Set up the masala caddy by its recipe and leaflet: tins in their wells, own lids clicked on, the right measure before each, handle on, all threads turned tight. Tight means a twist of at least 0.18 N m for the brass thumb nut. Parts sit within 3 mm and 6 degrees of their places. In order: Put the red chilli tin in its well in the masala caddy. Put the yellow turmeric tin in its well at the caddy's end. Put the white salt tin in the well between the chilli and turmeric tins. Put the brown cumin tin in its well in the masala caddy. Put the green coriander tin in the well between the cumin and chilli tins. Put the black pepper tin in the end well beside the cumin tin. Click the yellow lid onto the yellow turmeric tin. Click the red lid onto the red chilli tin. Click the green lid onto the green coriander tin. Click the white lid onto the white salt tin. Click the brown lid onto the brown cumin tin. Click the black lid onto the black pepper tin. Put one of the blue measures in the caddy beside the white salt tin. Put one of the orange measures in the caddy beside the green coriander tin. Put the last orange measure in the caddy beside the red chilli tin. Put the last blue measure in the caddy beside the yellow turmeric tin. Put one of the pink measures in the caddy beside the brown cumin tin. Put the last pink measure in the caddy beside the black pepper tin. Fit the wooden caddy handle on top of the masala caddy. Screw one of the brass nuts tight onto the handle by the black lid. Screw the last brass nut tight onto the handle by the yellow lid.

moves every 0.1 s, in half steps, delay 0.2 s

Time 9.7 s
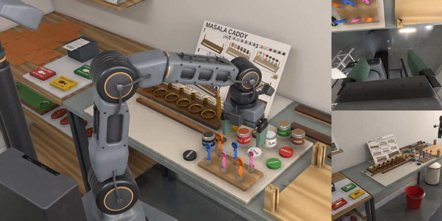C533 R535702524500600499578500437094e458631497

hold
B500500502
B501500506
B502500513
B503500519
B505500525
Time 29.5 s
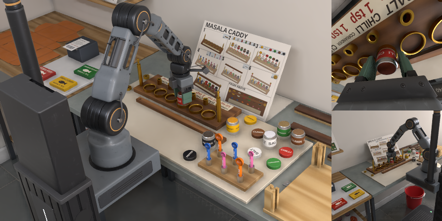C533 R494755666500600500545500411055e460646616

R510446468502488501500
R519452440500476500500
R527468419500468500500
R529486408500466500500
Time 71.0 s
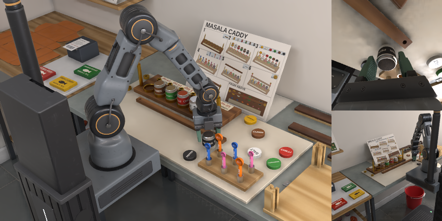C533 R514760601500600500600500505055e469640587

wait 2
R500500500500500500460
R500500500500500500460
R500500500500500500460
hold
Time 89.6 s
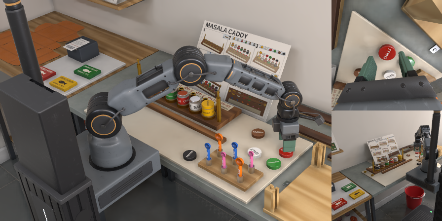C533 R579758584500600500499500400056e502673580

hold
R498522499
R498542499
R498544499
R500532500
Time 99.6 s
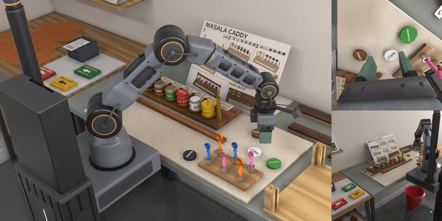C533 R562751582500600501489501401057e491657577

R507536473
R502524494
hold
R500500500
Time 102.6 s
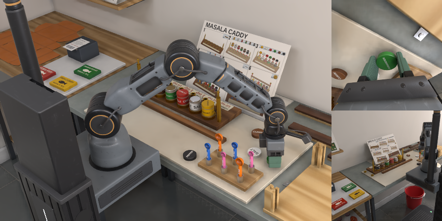C533 R565759570501600500489500401047e494660573

R453432543
R439460560
R429484567
R425496570
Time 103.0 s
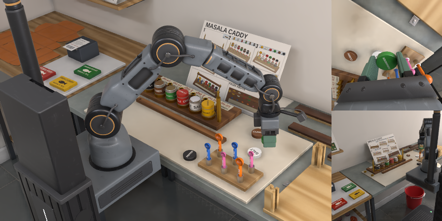C533 R558742577501600500489500401047e483648577

R424498571
R423500573
R424500574
R426498575
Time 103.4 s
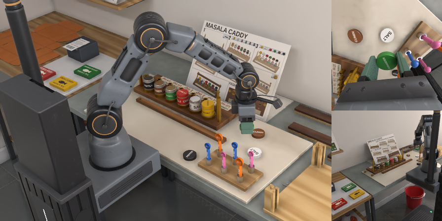C533 R541741592501600499489499401047e472641583

R429498575
R432500577
R432500580
R436500582502500501500
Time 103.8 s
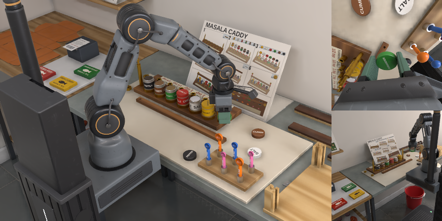C533 R523740611501600499489499401047e462637588

R437500583
R440498587
R443498589
R446500589
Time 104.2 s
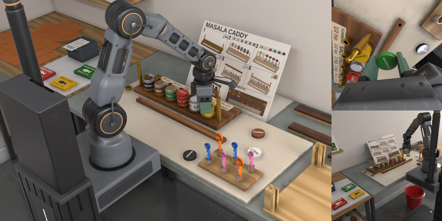C533 R509740629501600499489499401047e456635593

R446500592
R449500594
R452500593502500501500
R451500592
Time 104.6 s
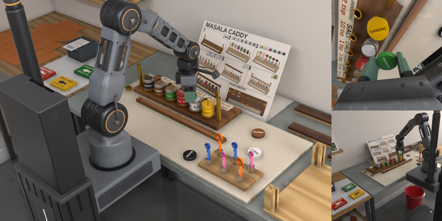C533 R497740649501600499489499401047e453637600

R451500592
R452504591502500501500
R456514584
R472526554
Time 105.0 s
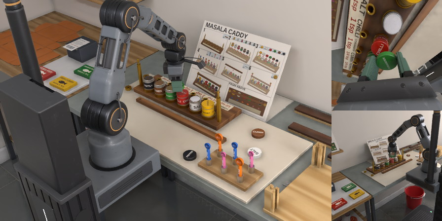C533 R488740667501600499489499401047e452640610

R486534527
R498524510502500501500
hold
hold
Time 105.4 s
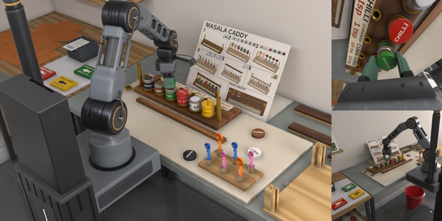C533 R482746677500600500489500401047e452644617

hold
hold
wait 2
R500508500
R502516501
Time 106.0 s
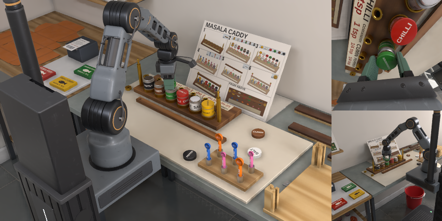C533 R482746677500600500489500401047e452644617

R503520499
R503516499
R500508500
hold
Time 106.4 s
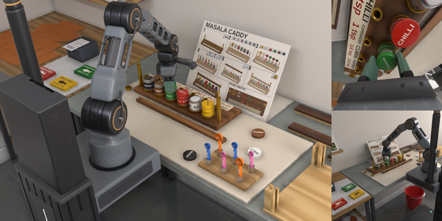C533 R483749677500600500489500401047e453646619

hold
hold
R500508500
R500514500
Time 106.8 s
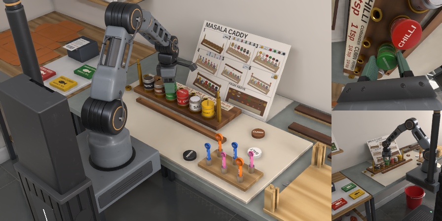C533 R483750677500600500489500401047e453646619

R500516500
R500520500
R500522500
R498520499
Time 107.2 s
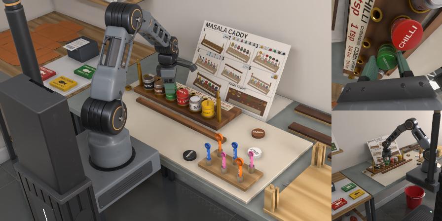C533 R483750677501600500489500401047e454646620

R498512499
R499502497
hold
R500500500
hold
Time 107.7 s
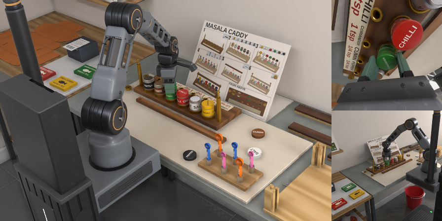C533 R483750677500600500489500401047e453646619

hold
R500500500500500500510
hold
hold
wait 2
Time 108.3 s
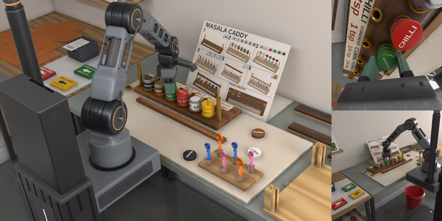C533 R483750677500600500489500401047e454646619

hold
hold
hold
R499476497
R500448493
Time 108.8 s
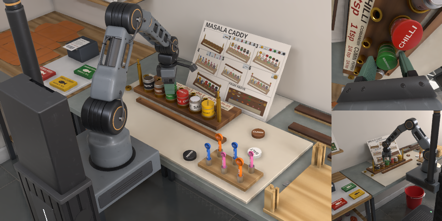C533 R483750677500600500489500401057e454646619

R499434470
R499440446
R499464421
R500494405500502500500
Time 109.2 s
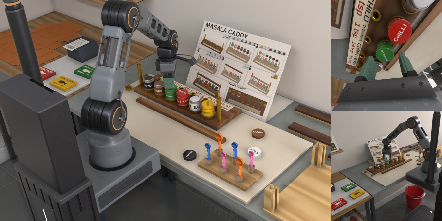C533 R483739673500600500489500401057e450639609

R508512401
R520516402
R535518407497502501500
R548518414
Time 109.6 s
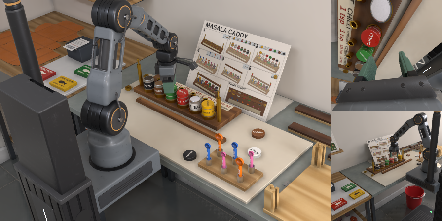C533 R484739649500600501488501401057e447634597

R560518417498502499500
R565518424
R570520427
R574520432
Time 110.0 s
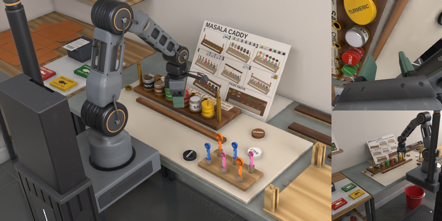C533 R494742633500600500487500401057e450633592

R577518434498502499500
R580518434
R582518438
R582518438
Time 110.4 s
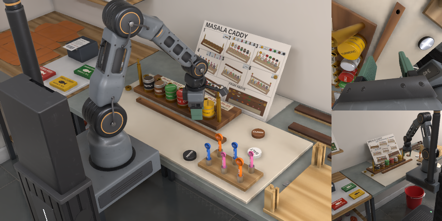C533 R513747616499600500486500401057e460636590

R582518438
R582518438499502497500
R583520436
R579520438
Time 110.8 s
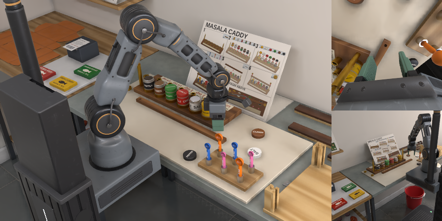C533 R528750604500600500486500401057e472641587

R579518438498502499500
R574518442
R556522458
R532524476
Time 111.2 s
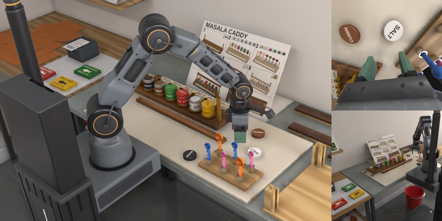C533 R547754589500600500484500401057e484649582

R514516490
R504506498500500500500
hold
hold
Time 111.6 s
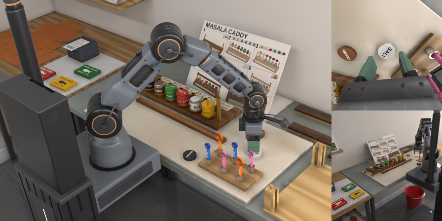C533 R551758586500600500484500401057e487653581

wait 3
R502522501
R504544501
R504546501
R500536500
